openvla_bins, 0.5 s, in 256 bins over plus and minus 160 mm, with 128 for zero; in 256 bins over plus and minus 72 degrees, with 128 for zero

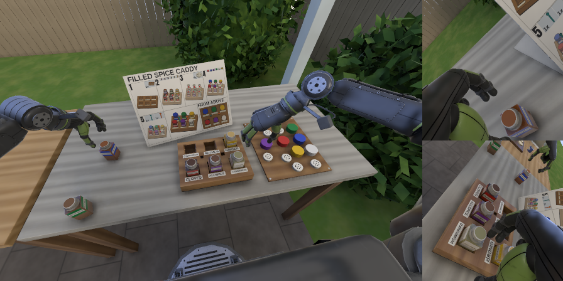R 160 1 539, -1 61 79, -100 7 -7, 61, tips 15 9 125, 23 84 126, 6 85 125, -10 41 66, -21 39 59. L -420 -16 592, -1 65 76, 6 76 -65, 64, tips 15 -8 124, 24 -86 126, 6 -86 125, -10 -40 66, -22 -39 60. Base. Head -11 50. Camera 571, 0 -64 -77

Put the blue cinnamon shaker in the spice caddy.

192 92 108 124 134 133 161 128 128 128 128 128 128 128 128 128 128 128 128 128 128 128 127 136 141 128 129 128 170 128 128 128 128 128 128 128 128 128 128 128 128 128 128 128 128 128 128 128 128
